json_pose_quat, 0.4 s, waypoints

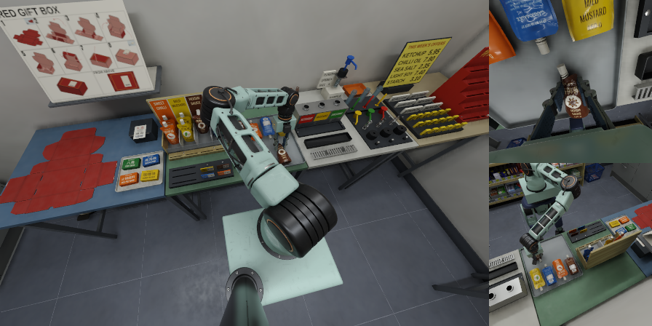R 458 -176 33, -21 0 -98, 3 -100 0, 32. Base. Camera -15 121 758, 49 -10 -87, -20 -98 0
{"arm": {"position": [0.458, -0.176, 0.033], "rotation": [0.000, 0.995, 0.013, -0.104], "gripper": 0.032}, "base": [0.000, 0.000, 0.000]}

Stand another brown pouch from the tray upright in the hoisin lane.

{"arm": {"position": [0.459, -0.175, 0.032], "gripper": 0.047}}
